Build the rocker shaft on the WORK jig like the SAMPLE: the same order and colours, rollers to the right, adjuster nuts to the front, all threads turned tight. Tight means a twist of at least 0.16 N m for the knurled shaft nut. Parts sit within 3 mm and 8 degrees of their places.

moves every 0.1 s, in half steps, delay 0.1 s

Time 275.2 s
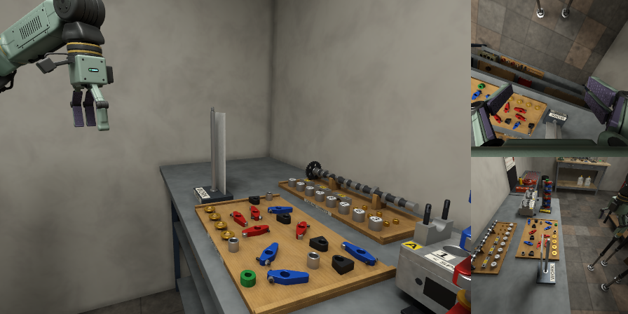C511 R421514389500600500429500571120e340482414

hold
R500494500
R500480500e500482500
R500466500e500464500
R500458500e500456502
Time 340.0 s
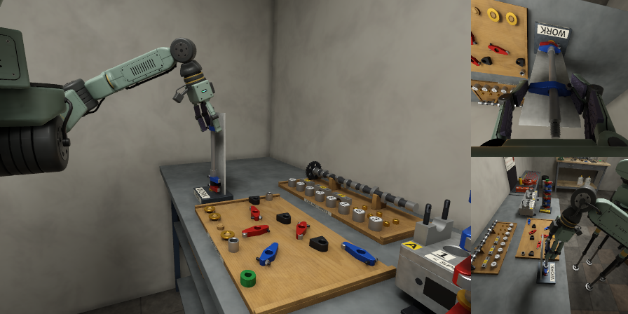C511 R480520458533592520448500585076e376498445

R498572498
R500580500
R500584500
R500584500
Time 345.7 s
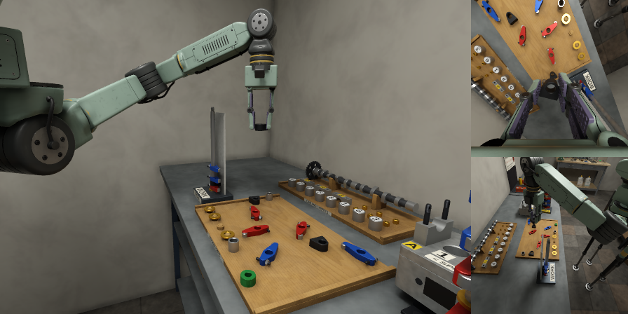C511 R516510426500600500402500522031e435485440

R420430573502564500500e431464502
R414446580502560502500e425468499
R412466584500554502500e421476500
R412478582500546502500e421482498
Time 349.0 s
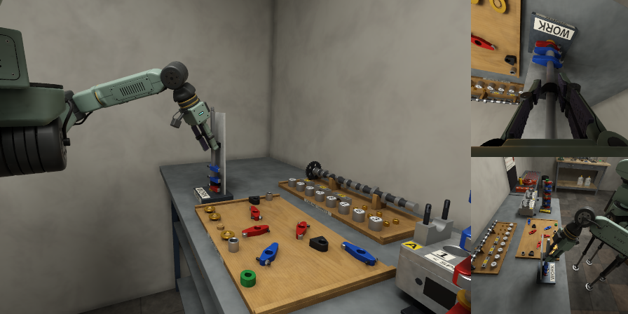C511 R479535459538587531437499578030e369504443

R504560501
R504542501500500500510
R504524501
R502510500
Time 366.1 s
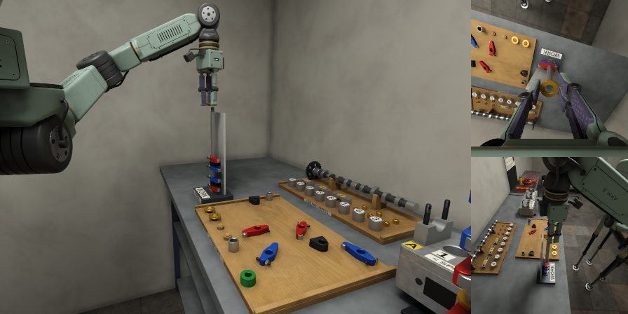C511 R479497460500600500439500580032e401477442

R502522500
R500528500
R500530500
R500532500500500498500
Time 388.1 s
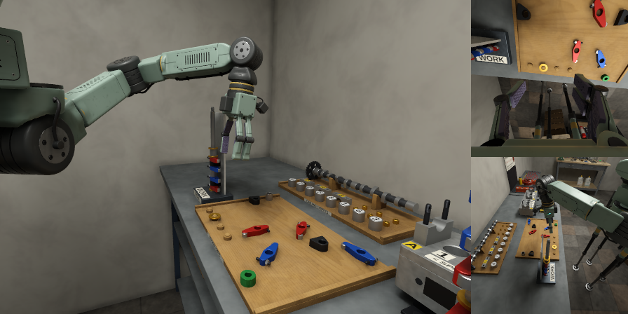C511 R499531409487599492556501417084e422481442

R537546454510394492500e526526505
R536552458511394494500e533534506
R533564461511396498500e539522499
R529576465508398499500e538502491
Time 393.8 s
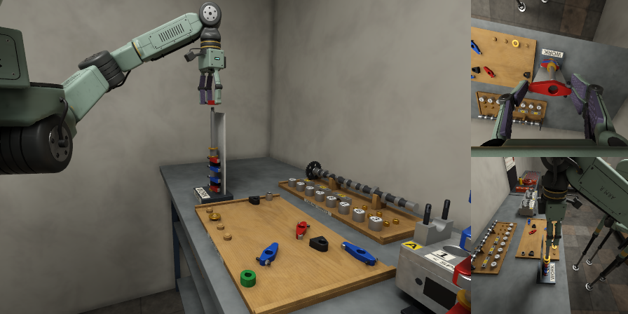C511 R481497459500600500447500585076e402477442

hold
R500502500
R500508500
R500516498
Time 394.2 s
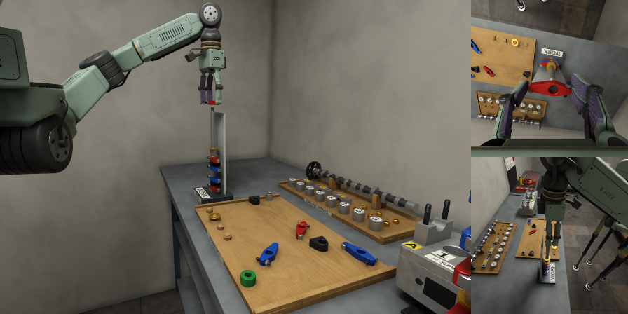C511 R481497459500600500447500585076e402477442

R500522498
R500526500
R500528502
R500530500
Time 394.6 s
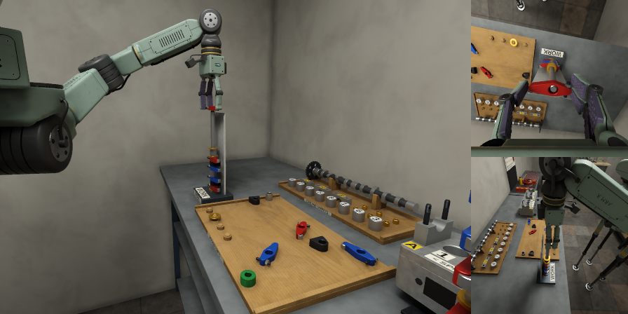C511 R481502459500600500447500585076e401479443

R500534500503500494500
R500536500508500487500
R498538500514500478500
R496542497518500471500
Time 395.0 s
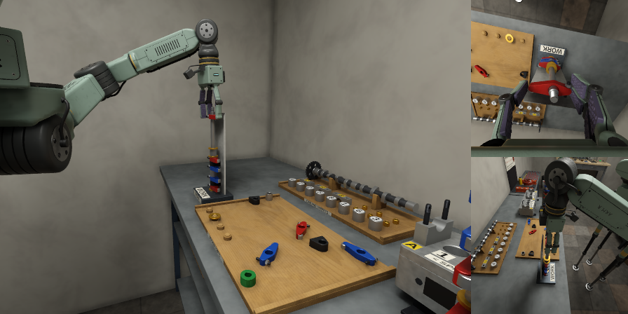C511 R481509459506600504447500585076e396483444

R496542497520500469500
R496540499520500469500
R498542500520500467500
R498546500518502471500
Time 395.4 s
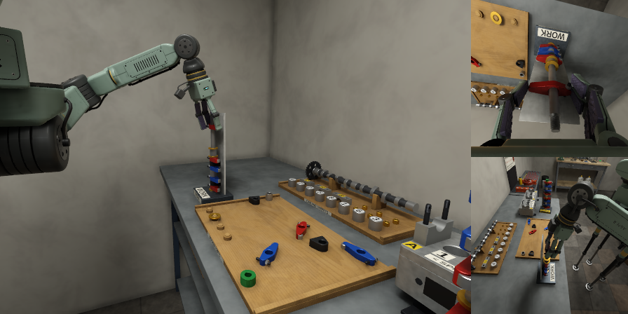C511 R480518458529594519447499585076e381493445

R498556498512502478500
R500560498506500489500
R500554500
R500540500500500500510
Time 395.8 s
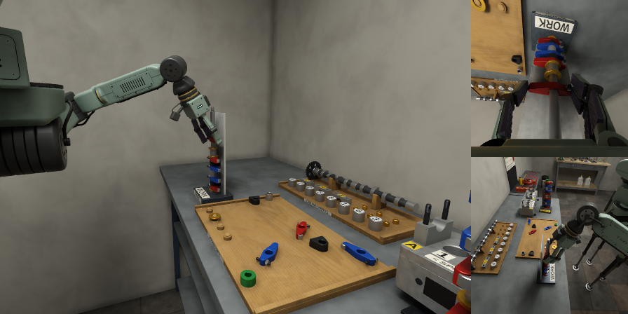C511 R480530458541587526447500585076e370505443

R500522500498500500509
hold
hold
hold
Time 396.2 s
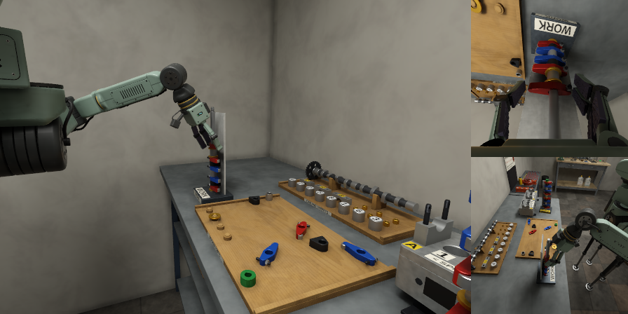C511 R480534458542587526447500585085e369509443

hold
R491486492
R479472480
R466470451
R459482421500496502500
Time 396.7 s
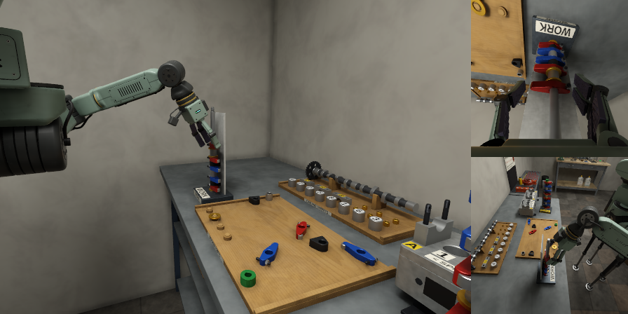C511 R478531456542587526447500585085e367507443

R480502399499482504500
R514520391497466506460
R553534398493454507460
R580542415488448510460
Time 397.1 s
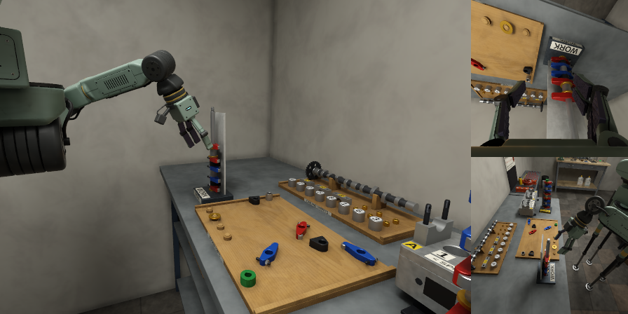C511 R474530437536588530436500577083e367499441

R596544428484442511500
R601542435482438511500e698478518
R601542435478434508500e688514508
R604544431475430506500e672520491
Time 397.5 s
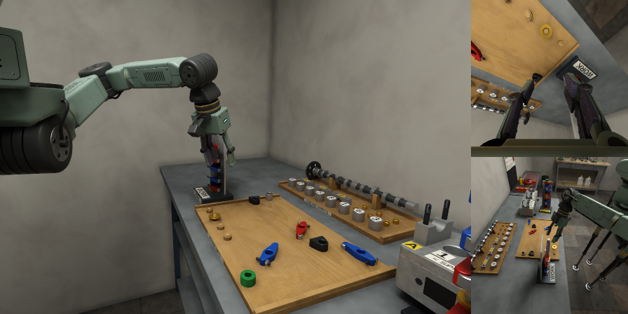C511 R493539421516593532411499545051e404485445

R605542427475430504500e651516476
R601540425476432500500
R601540423474430495500
R599538422477434492500
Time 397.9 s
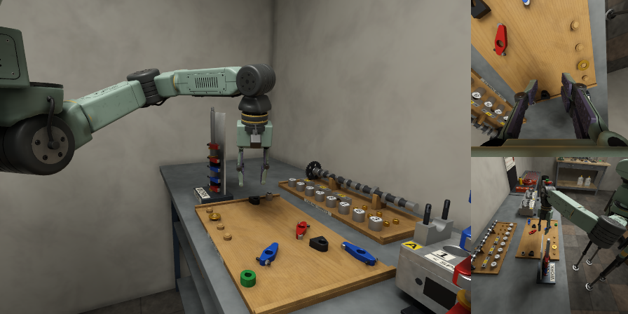C511 R514548405498598519400499495043e438489441

R598538420481440491500
R598538420483444491500
R595540422487450492500
R586538430493462493500
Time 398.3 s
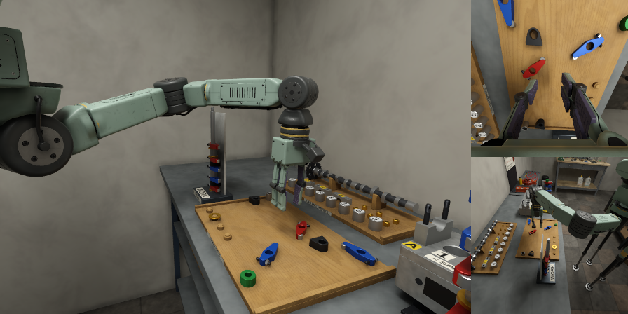C511 R535557388497600503413499451043e458495431

R565540445497476495500
R545540463499488496500
R524536482499494496500
R509528496
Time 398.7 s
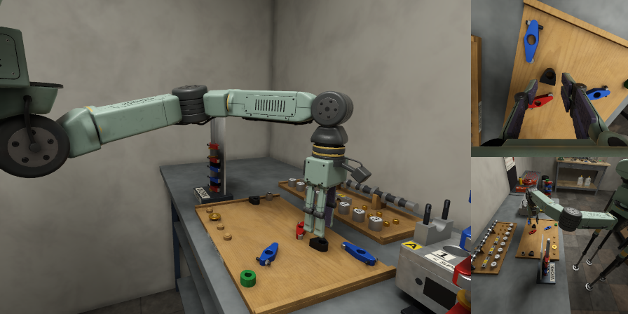C511 R549565376499600500424499435043e471501421

R500518500
R500510502
hold
hold
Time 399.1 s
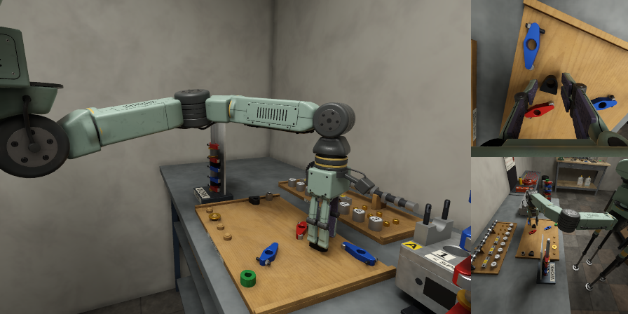C511 R550569376500600500425500434043e472503421

hold
R500508498
R500516498500502500500
R500520498
R500516500500500500489
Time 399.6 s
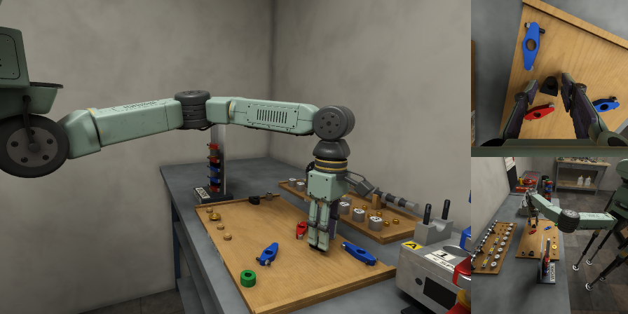C511 R550571376500600500425500434043e472504421

R500508500
hold
hold
R500498500500500500496
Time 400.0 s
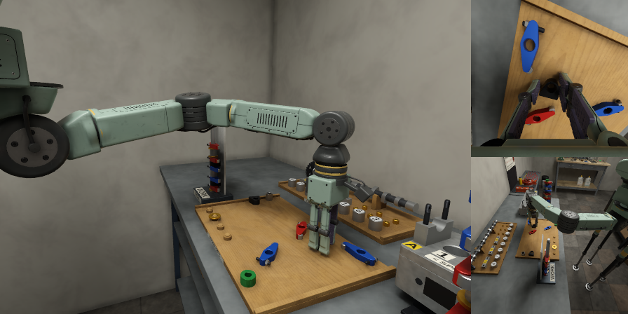C511 R550573375500600500425500434032e472505421

R500480500
R498454500500502500495
R495424505500506500500
R490400512500512500500
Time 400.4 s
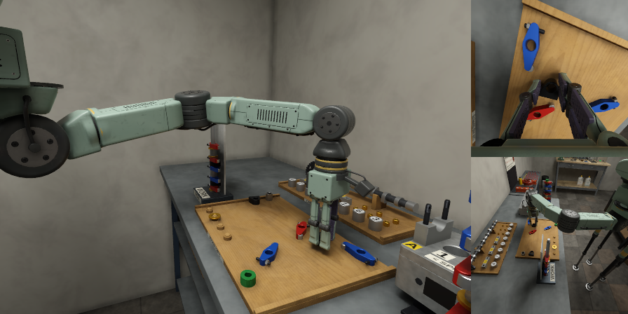C511 R550569375500600500424500435031e472503421

R477384528500522502500
R464380542500532502500
R454384555500542500500
R446392563502548500500
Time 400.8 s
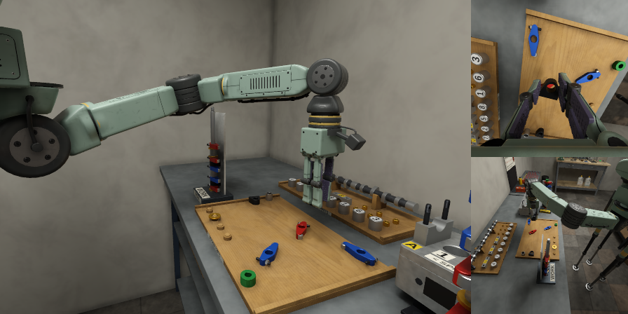C511 R545546381500600500415500447031e466492424

R439400570502552502500
R433402577500556502500
R433412579500558502500
R430414583500560502500
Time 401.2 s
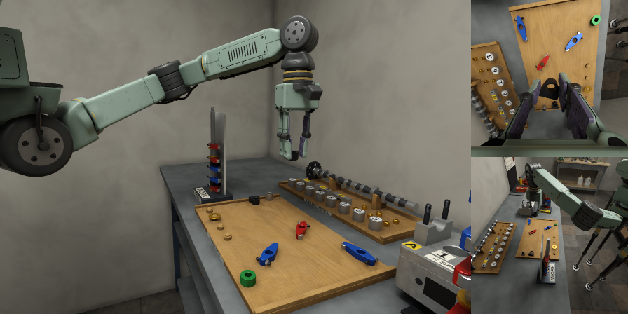C511 R533524395501600500402501482031e453484431

R427422586502560502500
R423430590502560500500
R418438595500560500500
R417448597500556502500e420484518
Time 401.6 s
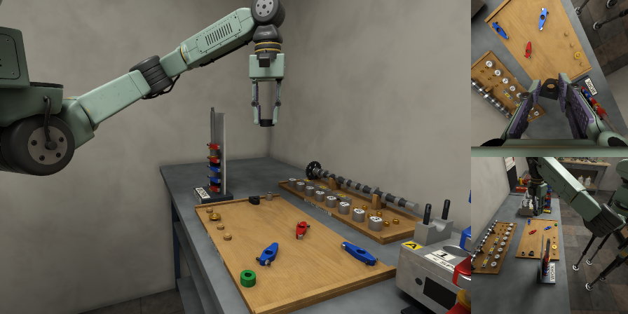C511 R518506414501600500403501526031e438481437

R414460602502554502500e412478513
R412468604502550502500e409474506
R410476606500546500500e410480504
R415482600500538500500e417482499
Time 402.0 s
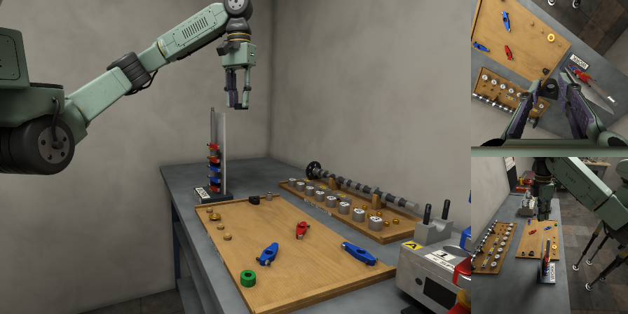C511 R500497435500600500421500561031e420478441

R427488590502528500500e434486496
R440492574502518502500e452490495
R457498555502508502500e470496497
R475504538e482500499
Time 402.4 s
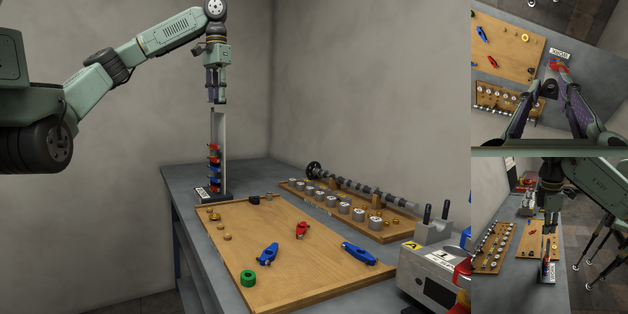C511 R484494454500600500436501576031e405475441

R488504522
R494502511
hold
hold
